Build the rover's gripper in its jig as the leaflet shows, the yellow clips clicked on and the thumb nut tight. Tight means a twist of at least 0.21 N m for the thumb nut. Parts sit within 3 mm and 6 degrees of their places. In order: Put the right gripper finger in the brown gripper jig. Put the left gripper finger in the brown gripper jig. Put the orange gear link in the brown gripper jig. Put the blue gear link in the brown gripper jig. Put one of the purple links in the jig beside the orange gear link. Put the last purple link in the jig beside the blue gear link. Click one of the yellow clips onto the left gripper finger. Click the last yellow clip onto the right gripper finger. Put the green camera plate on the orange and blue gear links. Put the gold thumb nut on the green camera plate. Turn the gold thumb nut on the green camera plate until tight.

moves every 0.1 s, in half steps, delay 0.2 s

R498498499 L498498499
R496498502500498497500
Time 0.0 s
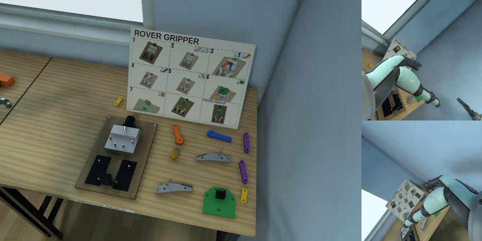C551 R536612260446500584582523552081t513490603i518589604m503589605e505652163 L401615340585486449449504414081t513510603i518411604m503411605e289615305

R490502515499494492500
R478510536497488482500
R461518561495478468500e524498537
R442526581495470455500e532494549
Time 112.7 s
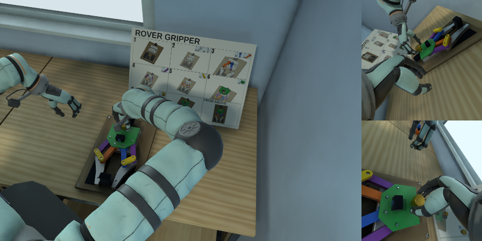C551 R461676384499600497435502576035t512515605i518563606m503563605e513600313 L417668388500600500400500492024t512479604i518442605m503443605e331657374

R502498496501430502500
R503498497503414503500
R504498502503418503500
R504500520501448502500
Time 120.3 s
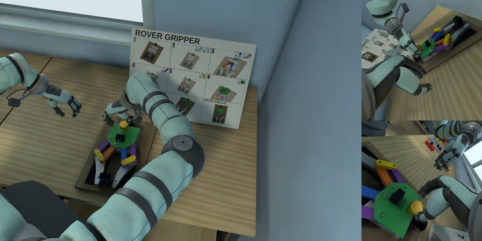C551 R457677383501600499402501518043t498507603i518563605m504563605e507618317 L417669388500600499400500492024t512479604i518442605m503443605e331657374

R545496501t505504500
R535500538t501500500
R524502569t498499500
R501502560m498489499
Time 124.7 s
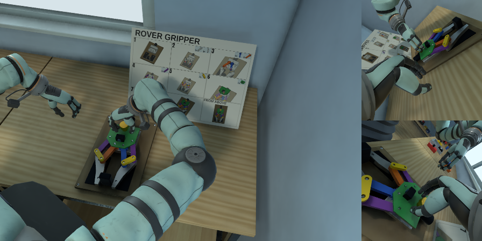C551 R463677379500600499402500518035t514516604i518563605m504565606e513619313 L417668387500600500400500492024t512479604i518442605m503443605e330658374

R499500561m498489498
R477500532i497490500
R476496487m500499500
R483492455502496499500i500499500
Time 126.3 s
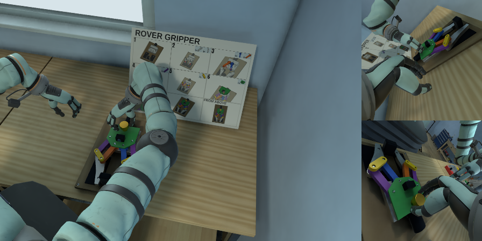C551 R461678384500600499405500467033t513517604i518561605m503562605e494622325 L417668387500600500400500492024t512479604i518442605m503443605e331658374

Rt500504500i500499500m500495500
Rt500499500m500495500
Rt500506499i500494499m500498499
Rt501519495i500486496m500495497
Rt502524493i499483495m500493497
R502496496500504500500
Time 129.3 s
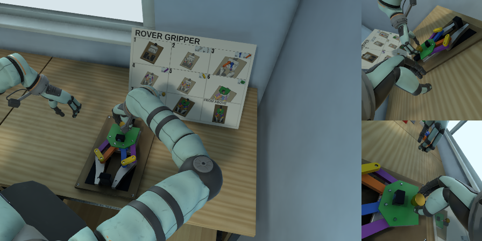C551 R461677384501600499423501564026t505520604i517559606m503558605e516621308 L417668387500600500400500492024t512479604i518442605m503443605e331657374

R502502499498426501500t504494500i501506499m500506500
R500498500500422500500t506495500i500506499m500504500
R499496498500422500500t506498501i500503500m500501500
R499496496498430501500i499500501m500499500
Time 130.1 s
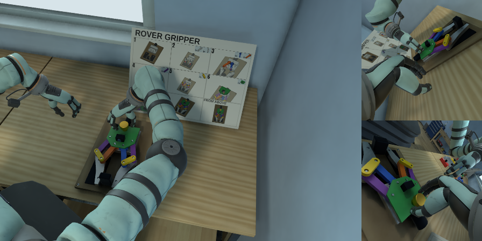C551 R461678384500600499402500482038t512514605i518565606m503564605e499626321 L417668388500600499400500492024t512479604i518442605m503443605e331657374

hold
hold
R497498497498500501500t501506500i500495500m500495500
hold
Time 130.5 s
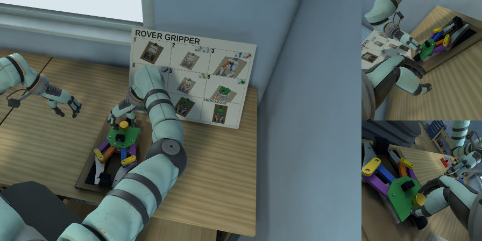C551 R462678384501600499402501482038t512514605i518564605m503564605e499625321 L417668387500600500400500492024t512479604i518442605m503443605e331657374

Rt501506500i500495500m500495500
R500496497i500495500m500495500
Rt500500499i500495500m500495500
Ri500495500m500495500
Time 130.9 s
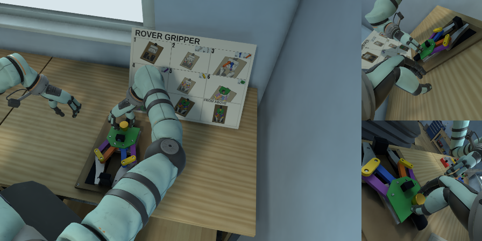C551 R461678384500600498402500482028t513519605i518559605m503559605e498625321 L417668388500600499400500492024t512479604i518442605m503443605e331657374

Rt500503499i500498499m500499499
Rt501517496i499492497m500497498
Rt503529491i499485495m500493497
R500496497500504500500t504535486i499479492m501489496
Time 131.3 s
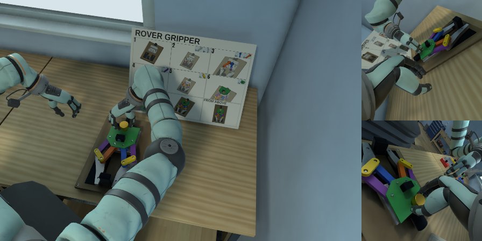C551 R461678384500600498402500482026t513518604i518557605m503556605e498625322 L417668388500600500400500492024t512479604i518442605m503443605e331657374

R500496497500522500500
R499496496502540499500e539500478
R499496496502548499500
R500498497500550500500t508533486m500488495
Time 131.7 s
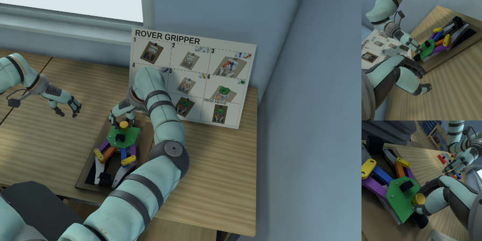C551 R461678384501600498400500493022t510521604i519556605m504556605e500626320 L417668388500600499400500492024t512479604i518442605m503443605e331657374

R500498500500550500500
R500496500500550500500t512533486
R499496498502552499500
R502496499502552499500t517532486e529478481
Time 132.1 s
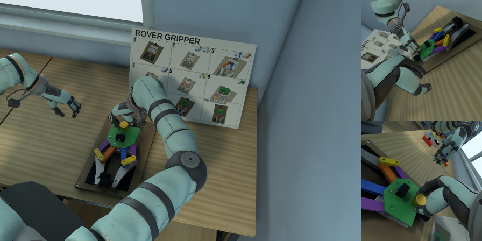C551 R461678384501600498405502530020t505522604i520554605m504556605e509625314 L417668387500600500400500492024t512479604i518442605m503443605e331658374

R502496499502552499500
R502496499502548499500t522532486m500486494
R500496497500530500500
R500496494t524532486i496481492m500488495
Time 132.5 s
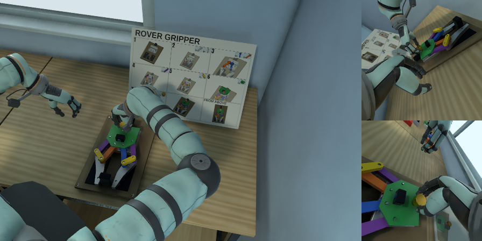C551 R461678384501600498423502564018t501524603i521553605m504555605e515621310 L417668388500600499400500492024t512479604i518442605m503443605e331658374

hold
Rt524532485i497479491m500491496
hold
R498496491
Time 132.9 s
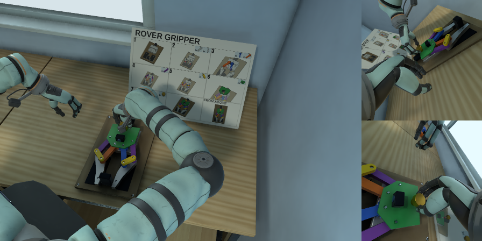C551 R461678385500600498429501570017t502524603i519554605m503554604e516619309 L417669388500600499400500492024t512479604i518442605m503443605e330658374

Rt508522493i491486495m501495499
Rt501507498i493494498m501500500
R493494488t499499500i498500500m500502501
R495494491t501498500i501500500m500502500
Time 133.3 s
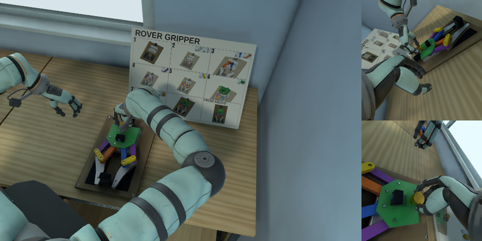C551 R462678385500600498429501571015t504526603i525554605m503552604e517619309 L417669388500600499400500492024t512479604i518442605m503443605e330657374

R496492493t502498500i501501499m500501499
R500492494t503498500i501503500m500501499
Rt505495500i499506500m500505499
Rt509489501i498511501m501512500
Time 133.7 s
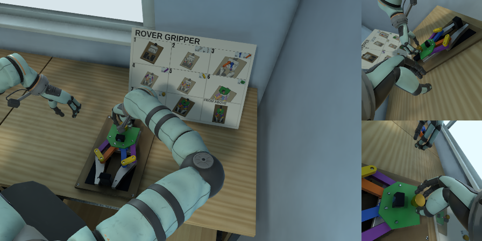C551 R461677384500600498429502571022t502521603i525555605m503557605e517619309 L417668387500600500400500492024t512479604i518442605m503443605e330658374

Rt508489501i496509500m501514500
Rt506494501i495506500m501507501
Ri495503500m500500501
R500498497500494500500t501503501i496498501
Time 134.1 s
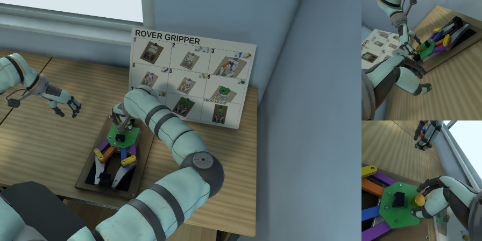C551 R461677384500600498429502570043t511512604i523565605m504569604e516618309 L417668387500600499400500492024t512479604i518442605m503443605e331658374

R500500497501466502500i498498500m500495500
R500502497503436503500t501510499i499495499m500498499
R500502497503422503500t500502500i500499500m500498500
R500498497501420502500m500499500
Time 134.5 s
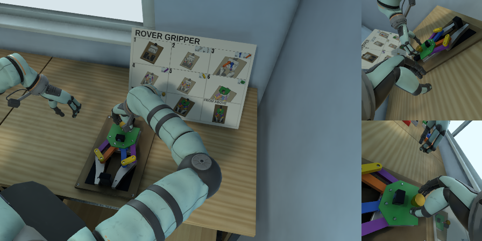C551 R461677384500600498417501556039t512513605i518565605m504566605e516620309 L417668387500600500400500492024t512479604i518442605m503443605e331658374

R499496496501420502500
R499496496501424502500
R500496497500452500500t500499500
R500498497
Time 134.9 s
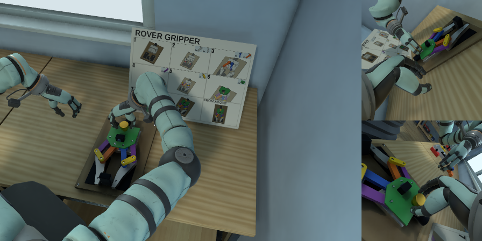C551 R461678384498600499400498499037t512515605i518564606m504565605e506626316 L417668388500600500400500492024t512479604i518442605m503443605e331658374

hold
hold
hold
hold
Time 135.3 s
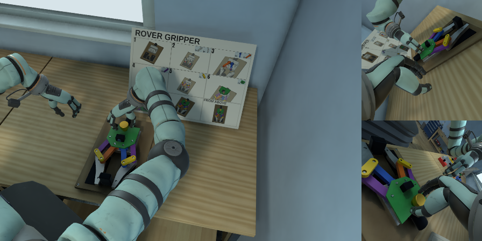C551 R461678384499600499401498485037t512515605i518564606m504565605e500626320 L417668387500600500400500492024t512479604i518442605m503443605e331658374

R499496498500500497500t500505500i500494500m500495500
R500496497499500496500
Rt500505500i500494500m500495500
Rt500504500i500493500m500495500
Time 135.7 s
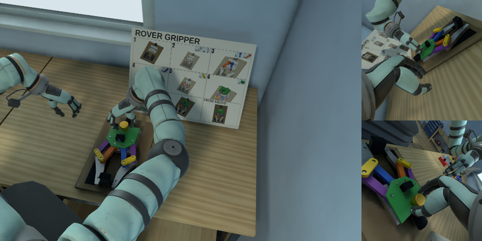C551 R461678384500600499401500485033t512516605i518562606m504562605e500625321 L417668388500600499400500492024t512479604i518442605m503443605e331658374

Rt500499500i500493500m500495500
Rt500499500i500499499m500495500
Rt501506498i499494498m500499499
R502498499t502521494i499486495m500496498
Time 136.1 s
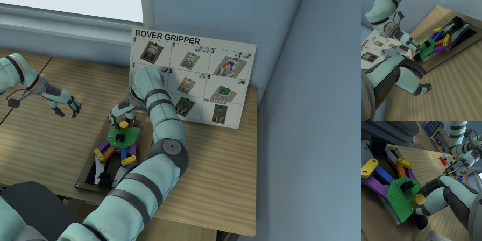C551 R461678384501600498401500485026t512518605i518557606m504557605e500625321 L417668388500600500400500492024t512479604i518442605m503443605e331658374

Rt503531489i499479492m500492496
R500496497502502499500t502526492i499481494
R500496497502520499500t502526491i498480493
R500496497500540500500t503529489i497478492m500491497
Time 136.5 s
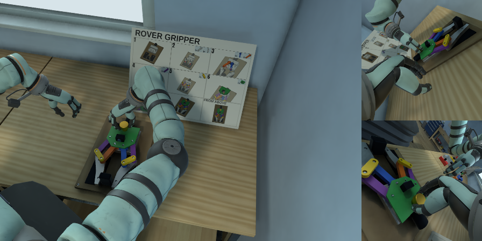C551 R461678384501600498401501486022t513521604i519556605m503556605e499625321 L417668387500600500400500492024t512479604i518442605m503443605e331658374

R500496497500550500500t504532486i497477490m501490496e541496471
R502496499502552499500
R501496502503550500500t509532486
R503496503503552500500t513533486m500490496
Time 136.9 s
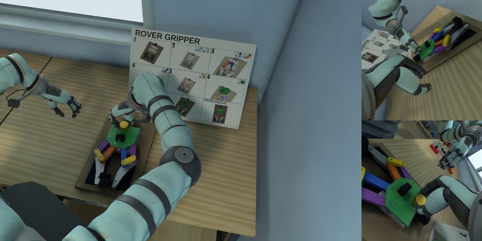C551 R461678383501600498401502515022t507521604i514555605m504556605e506625316 L417668387500600500400500492024t512479604i518442605m503443605e331658374

R503498500500552500500
R504496499502552499500
R504496499502554499500t517533486i502478491
R500496494502550499500e515466493
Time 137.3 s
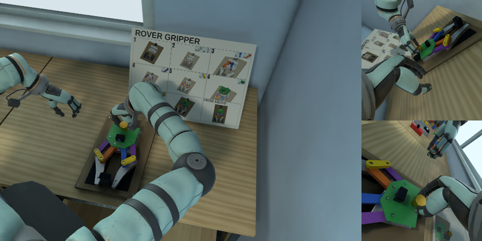C551 R461678384501600498414502550021t503522603i515555605m504555604e513623311 L417668388500600499400500492024t512479604i518442605m503443605e331658374

R499496493502530499500t518531487i501477491
R499496493
R498496491500504500500t520530487i497477490
hold
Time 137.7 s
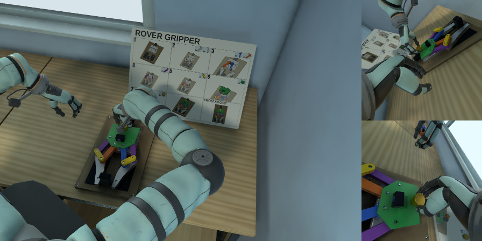C551 R461678385501600499431502572017t503524602i520555605m504554604e516617309 L417669388500600499400500492024t512479604i518442605m503443605e331657374

Rt522530487i497476490
hold
Rt521530486m500495498
Rt509528488i496476491m500495499
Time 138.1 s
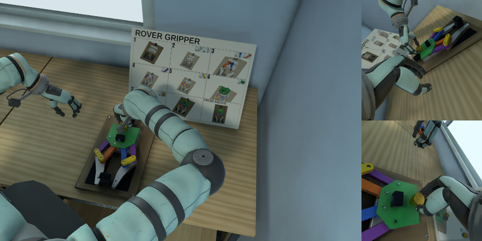C551 R462678385501600499431502573017t505525603i518556606m504552603e517617309 L417669388500600499400500492024t512479604i518442605m503443605e330657374

R490496485t506521492i495481493m500497499
Rt502507498i498493498m500500499
R493494488t502499501i502500500m500500499
Rt503498501i502501500m501501500
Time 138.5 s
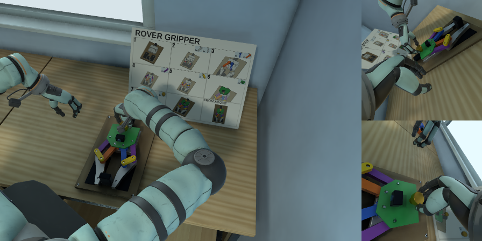C551 R462678385501600499432502573015t504526603i519557606m503551603e517617309 L417669388500600499400500492024t512479604i518442605m503443605e330657374

R494492490t503498500i502501500m501501500
R496492493t503498500i501501500m501501500
R496494495t503494500i500504500m501503500
Rt506488500i498509499m500511500
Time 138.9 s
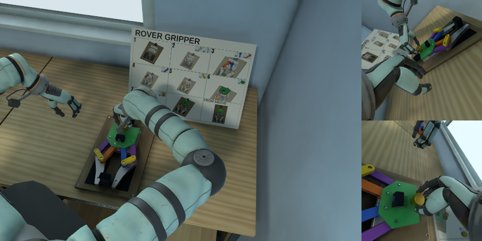C551 R462677384501600499432502573023t505522603i522559606m503556604e517616309 L417668387500600500400500492024t512479604i518442605m503443605e330657374

Rt508487500i497508499m500514500
R500496497t505493501m500511501
Rt502499501i498501500m500503501
Rm500498501
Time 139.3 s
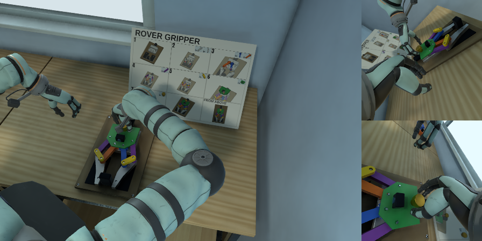C551 R461677384501600498432502573044t512511604i520567605m504568604e517616309 L417668387500600500400500492024t512479604i518442605m503443605e330657374

hold
Ri499500500
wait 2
R500502497500458503500t500502500i500498500m500498500
R502504496500416506500t500504500i500497500
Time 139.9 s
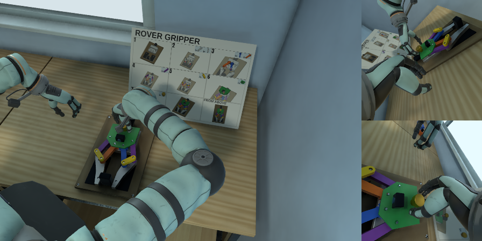C551 R461677384501600498432502573043t513511605i518567606m504567605e517616309 L417668388500600500400500492024t512479604i518442605m503443605e331657374

R502502499502402506500t501515498i500490499m500495499
R500500497503400503500t500504500i500497500m500498500
R499498496501398502500t500499500i500501500
R497496497500406500500t499494500
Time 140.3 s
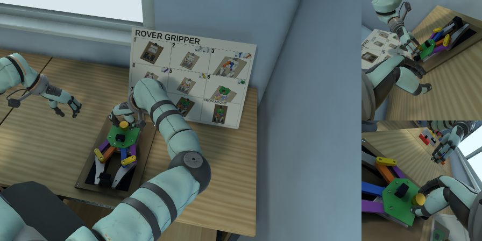C551 R462678384499600499402499521031t513519604i518561605m504564605e511624313 L417668388500600500400500492024t512479604i518442605m503443605e331657374

R497496497500442500500t500496500
hold
R502496496500498497500
hold
